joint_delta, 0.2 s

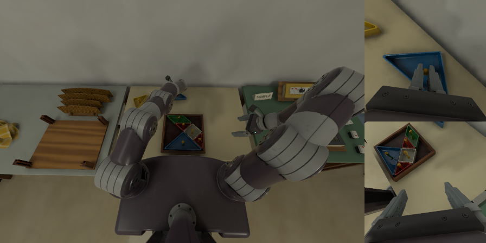R joints 44 17 40 106 53 43 24, 342 -293 172, 26 51 -82, 89 -45 0, 94. L joints -18 73 30 26 133 -39 88, 672 93 49, 47 33 -82, 57 -82 0, 15. Torso joints 773. Base. Camera 8 0 830, 48 1 -88, 2 -100 0

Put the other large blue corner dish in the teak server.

R500500500500500500499500 L500478511511499500501485 B500500500
